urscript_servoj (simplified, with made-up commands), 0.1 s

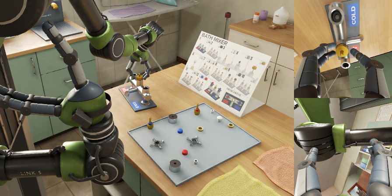R joints 2 -44 135 0 95 0, 77 -218 1464, -72 3 69, -69 2 -72, 126, tips 0 -75 146, 12 74 147, -12 74 147. L joints 53 23 64 -32 -112 -56, 327 637 980, 0 0 -100, -100 -5 0, 36, tips 0 27 145, 12 -25 146, -12 -26 147. Torso joints 843. Base. Camera 220 -660 1666, 10 84 -53, 99 -11 0
right: servoj([0.0382, -0.7757, 2.3588, -0.0031, 1.6646, 0.0012])
right: rq_move(0)
right: set_thumb([0.000, -0.075, 0.146])
right: set_index([0.012, 0.074, 0.147])
right: set_middle([-0.012, 0.074, 0.147])
left: servoj([0.9196, 0.4076, 1.1222, -0.5655, -1.9609, -0.9718])
left: rq_move(183)
left: set_thumb([0.000, 0.027, 0.145])
left: set_index([0.012, -0.025, 0.146])
left: set_middle([-0.012, -0.026, 0.147])
set_torso([0.843])
set_base([0.000, 0.000, 0.0000])

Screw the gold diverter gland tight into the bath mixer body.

right: servoj([0.0395, -0.7754, 2.3586, -0.0021, 1.6647, 0.0029])
left: servoj([0.9216, 0.4101, 1.1187, -0.5550, -1.9659, -0.9646])
set_base([0.000, 0.000, -0.0001])
